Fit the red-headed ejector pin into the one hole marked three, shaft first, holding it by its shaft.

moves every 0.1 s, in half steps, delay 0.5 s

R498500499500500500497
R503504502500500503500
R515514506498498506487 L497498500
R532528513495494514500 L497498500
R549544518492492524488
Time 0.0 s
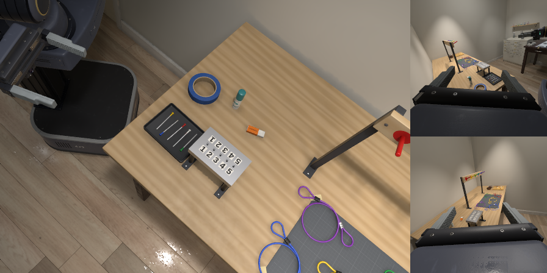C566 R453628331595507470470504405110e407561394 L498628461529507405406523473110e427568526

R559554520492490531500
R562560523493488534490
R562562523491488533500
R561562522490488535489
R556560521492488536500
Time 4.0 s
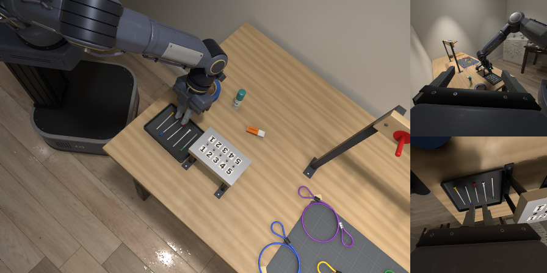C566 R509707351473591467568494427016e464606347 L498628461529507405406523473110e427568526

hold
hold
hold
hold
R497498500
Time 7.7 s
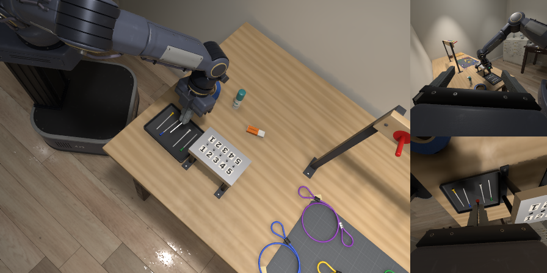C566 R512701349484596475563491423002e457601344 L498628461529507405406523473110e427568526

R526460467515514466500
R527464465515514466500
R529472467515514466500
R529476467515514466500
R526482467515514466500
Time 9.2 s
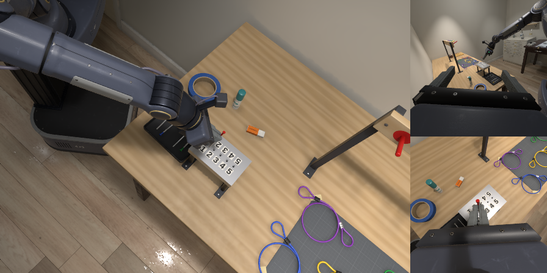C566 R533678325563578502515489402002e426596330 L498628461529507405406523473110e427568526

R500510500503504492500
R499506502
R498502503500500500500
R499498502
hold
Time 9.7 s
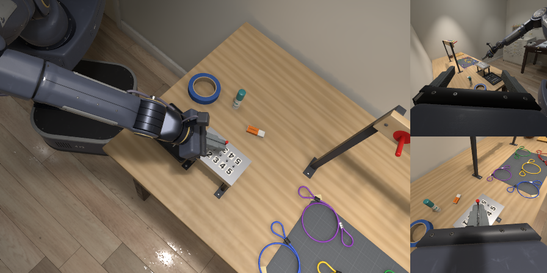C566 R536681321582558501502499400002e421606322 L498628461529507405406523473110e427568526

hold
hold
R499502502
R500504503
R500506503
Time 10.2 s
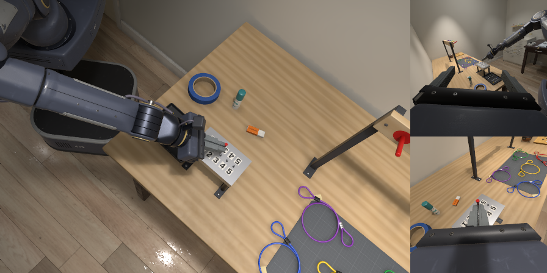C566 R537683321584555500500500400002e421608321 L498628461529507405406523473110e427568526

R499504502
R497504500
R497504500
R499506502
R499504502
R499502502
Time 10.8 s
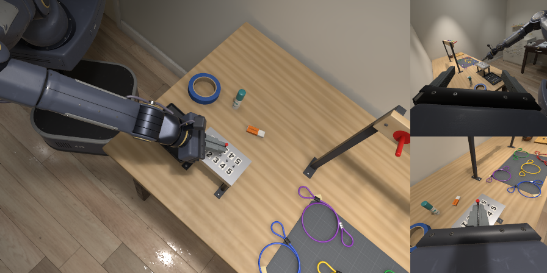C566 R537684321583555500501500400002e422608321 L498628461529507405406523473110e427568526

hold
hold
hold
R496502502
R496508502500500497500
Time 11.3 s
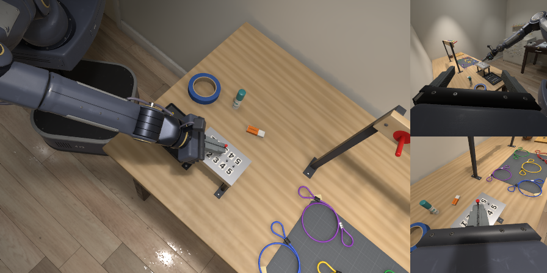C566 R537686321584555500501500400002e423609321 L498628461529507405406523473110e427568526

R496518502
R497522500
R497526500
R497528500
R497524500
R497520500
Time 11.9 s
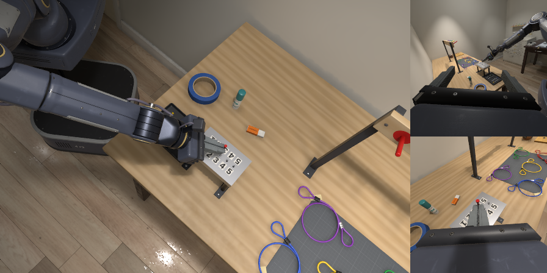C566 R537687321584554500500500400002e423610320 L498628461529507405406523473110e427568526

hold
R499502502
hold
hold
hold
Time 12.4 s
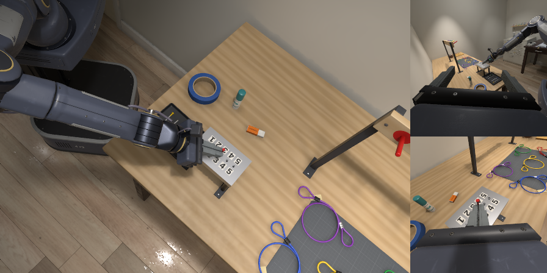C566 R537693321584554500501500400002e424615319 L498628461529507405406523473110e427568526

hold
hold
R499496502
hold
hold
hold
R499498502500500500518
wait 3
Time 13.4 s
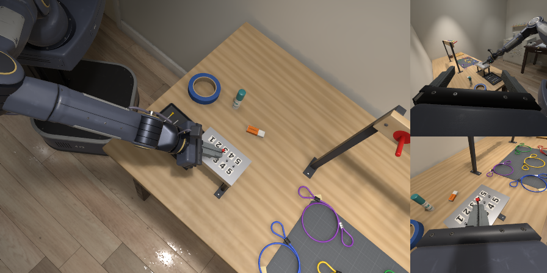C566 R537695321584554500501500400002e425616318 L498628461529507405406523473110e427568526

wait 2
R494492501500500500540
R492482501
R482464502
R467446501
R457434501
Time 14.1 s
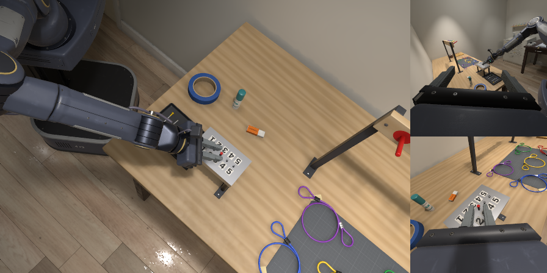C566 R537695321584554500500500400020e425616318 L498628461529507405406523473110e427568526

R452430502
R457440501
R469458502
R484478501
hold
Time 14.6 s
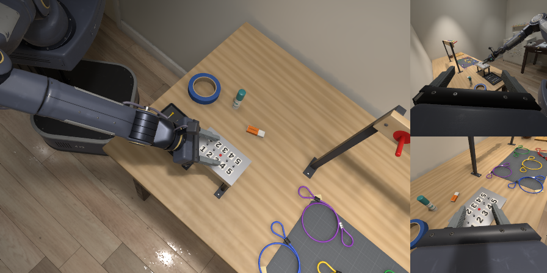C566 R532686321584554500500500400060e417608320 L498628461529507405406523473110e427568526

hold
hold
hold
hold
R496498502
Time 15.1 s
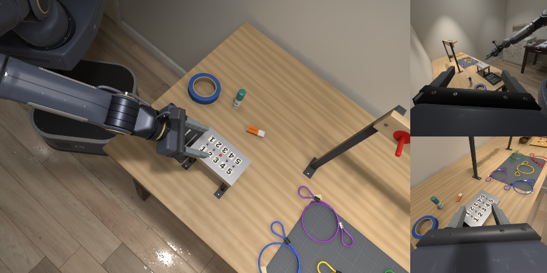C566 R524676321584554500500500400060e408603322 L498628461529507405406523473110e428568526

hold
hold
hold
hold
hold
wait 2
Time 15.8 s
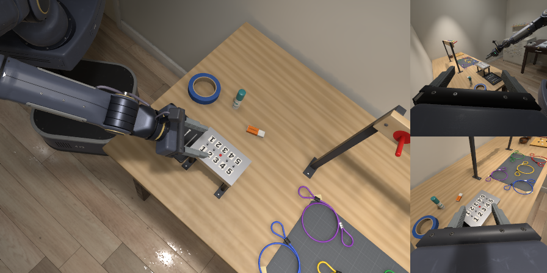C566 R524676321584554500500500400060e407604322 L498628461529507405406523473110e427568526

hold
hold
hold
hold
hold
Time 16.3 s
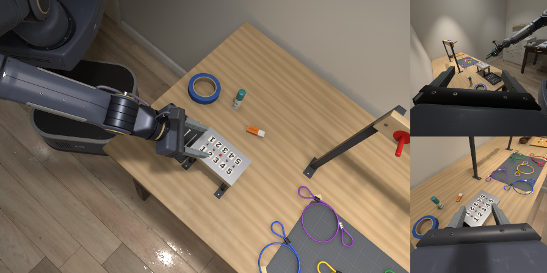C566 R524676321584554500500500400060e407604322 L498628461529507405406523473110e427568526

hold
hold
hold
hold
hold
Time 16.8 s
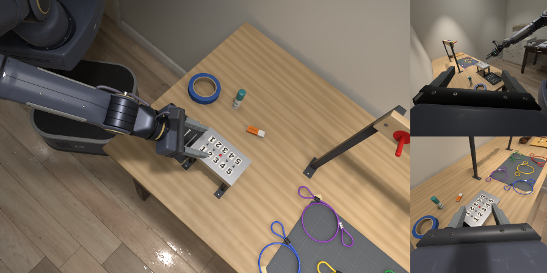C566 R524676321584554500500500400060e407604322 L498628461529507405406523473110e427568526

done
